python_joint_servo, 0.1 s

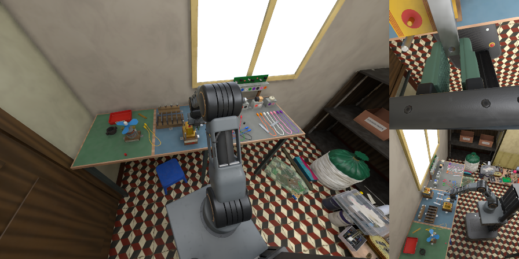R joints 13 30 102 0 47 2, 512 -102 164, 1 0 -100, -25 -97 0, 16. Torso joints 517. Base. Camera 12 134 763, 61 -27 -75, -41 -91 0
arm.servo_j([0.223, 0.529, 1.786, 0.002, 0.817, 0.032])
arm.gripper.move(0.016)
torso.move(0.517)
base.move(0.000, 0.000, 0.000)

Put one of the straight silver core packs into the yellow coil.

arm.servo_j([0.223, 0.539, 1.787, 0.001, 0.806, 0.041])
arm.gripper.move(0.011)
